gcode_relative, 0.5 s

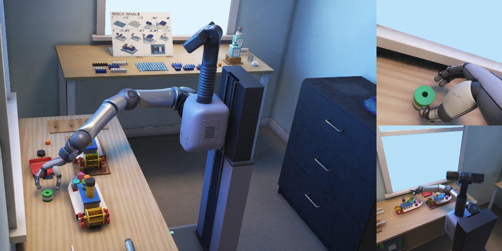R 683 137 46, 16 45 -88, 94 -34 0, 49, tips 12 9 105, 20 70 105, 6 71 105, -8 34 55. Base. Camera 757 1561 1063, -34 -82 -46, -94 33 11

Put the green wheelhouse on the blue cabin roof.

G91 G1 X3.0 Y9.0 Z-17.0 A0.0 B0.0 C0.0 S33.4
M100 (thumb) 0.1 7.9 0.0
M100 (index) 0.0 -8.9 0.0
M100 (middle) 0.0 -8.4 0.1
